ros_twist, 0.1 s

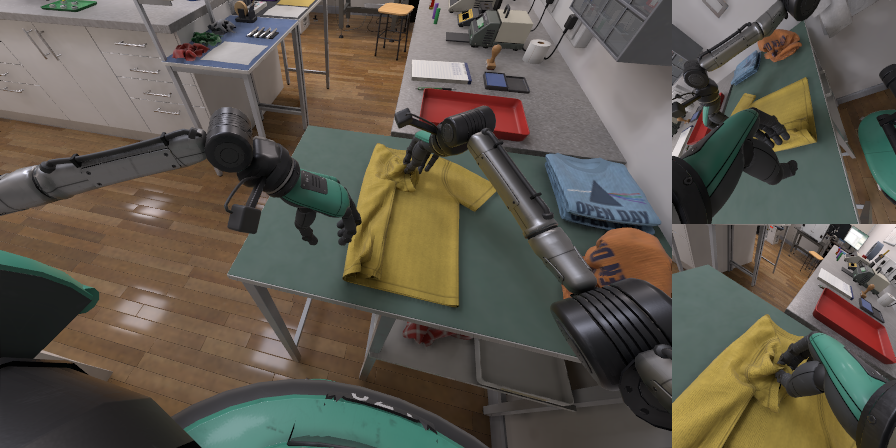R 630 -15 938, -3 21 -98, 99 11 -1, 0, tips 17 46 122, 22 60 126, 4 56 125, -13 53 122, -28 54 109. L 343 106 1002, 0 0 -100, -36 93 0, 34, tips 15 -22 124, 21 -71 125, 4 -72 126, -12 -72 122, -28 -73 109. Base. Head 15 50. Camera 93 20 1383, 59 17 -79, 26 -97 -1

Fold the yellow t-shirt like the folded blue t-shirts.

right_twist: {linear: {x: 0.005, y: -0.040, z: -0.024}, angular: {x: 0.19, y: 0.03, z: -0.02}}
right_gripper: {position: 0.000}
right_thumb: {thumb_x: 0.000, thumb_y: 0.000, thumb_z: 0.000}
right_index: {index_x: 0.000, index_y: 0.000, index_z: 0.000}
right_middle: {middle_x: 0.000, middle_y: 0.000, middle_z: 0.000}
right_ring: {ring_x: 0.000, ring_y: 0.000, ring_z: 0.000}
right_little: {little_x: 0.000, little_y: 0.000, little_z: 0.000}
left_twist: {linear: {x: 0.000, y: 0.000, z: 0.000}, angular: {x: 0.00, y: 0.00, z: 0.00}}
left_gripper: {position: 0.034}
left_thumb: {thumb_x: 0.000, thumb_y: 0.000, thumb_z: 0.000}
left_index: {index_x: 0.000, index_y: 0.000, index_z: 0.000}
left_middle: {middle_x: 0.000, middle_y: 0.000, middle_z: 0.000}
left_ring: {ring_x: 0.000, ring_y: 0.000, ring_z: 0.000}
left_little: {little_x: 0.000, little_y: 0.000, little_z: 0.000}
cmd_vel: {linear: {x: 0.000, y: 0.000}, angular: {z: 0.00}}
head: {pan: 0.00, tilt: 0.00}
